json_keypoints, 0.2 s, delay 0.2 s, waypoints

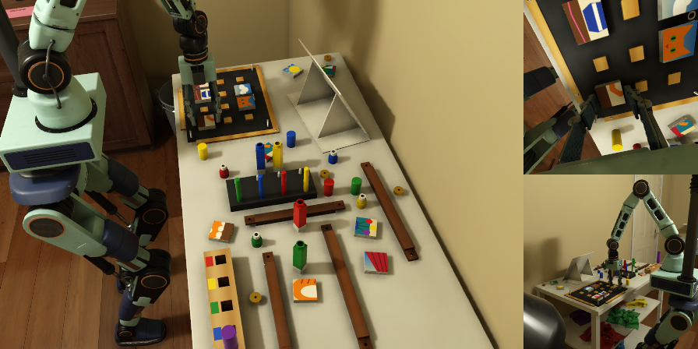R 366 95 837, 0 -14 -99, 100 0 0, 57. Base. Camera 383 -996 1730, 9 68 -73, 98 -17 -4
{"arm": {"points": [367.0, 112.4, 955.4, 327.8, 95.4, 836.8, 405.0, 95.5, 836.4]}, "base": [0.0, 0.0, 0.000]}

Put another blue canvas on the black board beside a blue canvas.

{"arm": {"points": [366.8, 112.4, 965.4, 327.8, 95.4, 846.7, 405.0, 95.5, 846.5]}, "base": [-0.1, -0.1, 0.000]}
